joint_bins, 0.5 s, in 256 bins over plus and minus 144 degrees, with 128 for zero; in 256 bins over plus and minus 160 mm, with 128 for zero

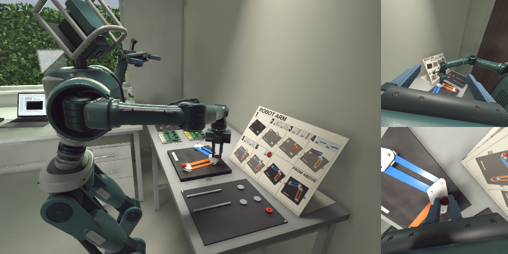R joints 88 14 -102 67 -87 77 -11, 552 -69 54, 0 0 -100, 89 -45 0, 20. L joints 6 57 55 132 -56 71 -14, 305 278 453, 59 -81 -7, -81 -58 -12, 110. Torso joints 373. Base. Camera 170 -864 523, 28 89 -36, 96 -29 2

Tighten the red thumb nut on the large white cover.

129 128 126 128 130 127 181 0 128 128 128 128 128 128 128 255 129 128 128 128
